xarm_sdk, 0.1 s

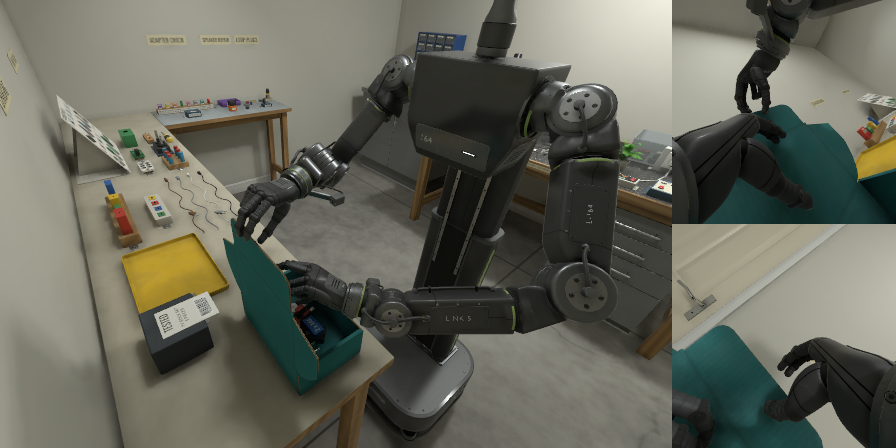R 610 -38 310, 69 12 -72, 67 30 69, 40, tips 13 13 104, 20 66 105, 6 66 105, -8 34 55, -18 32 50. L 564 -8 186, 52 -69 -50, -30 40 -86, 75, tips 13 4 105, 20 -83 105, 5 -83 105, -8 -34 56, -18 -33 50. Base. Camera 776 367 627, -54 -62 -57, -78 63 4
right.set_servo_cartesian([609.7, -38.3, 309.7, 136.3, 7.1, 107.3])
right.set_gripper_position(426)
right.move_thumb(12.6, 12.7, 104.4)
right.move_index(20.0, 65.7, 105.2)
right.move_middle(5.5, 65.7, 105.1)
right.move_ring(-7.9, 33.9, 55.3)
right.move_little(-17.7, 32.4, 49.7)
left.set_servo_cartesian([564.5, -7.5, 186.0, -120.2, 0.0, -142.8])
left.set_gripper_position(793)
left.move_thumb(12.9, 4.4, 104.7)
left.move_index(19.6, -83.4, 105.3)
left.move_middle(5.2, -83.5, 105.2)
left.move_ring(-8.3, -33.8, 55.8)
left.move_little(-17.8, -33.0, 49.6)
base.move(0.0, 0.0, 0.0)

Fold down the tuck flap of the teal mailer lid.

right.set_servo_cartesian([609.5, -38.3, 309.8, 136.3, 7.1, 107.3])
right.set_gripper_position(424)
right.move_thumb(12.7, 12.4, 104.8)
right.move_index(20.0, 66.0, 105.2)
right.move_middle(5.5, 66.1, 104.9)
right.move_little(-18.0, 33.0, 49.4)
left.set_servo_cartesian([563.6, -7.3, 186.2, -120.2, 0.0, -142.7])
left.set_gripper_position(796)
left.move_thumb(12.8, 5.0, 104.4)
left.move_index(19.6, -83.4, 105.4)
left.move_middle(5.2, -83.3, 105.2)
left.move_ring(-8.2, -33.9, 56.2)
left.move_little(-17.4, -33.0, 50.3)
base.move(0.0, -0.2, 0.0)
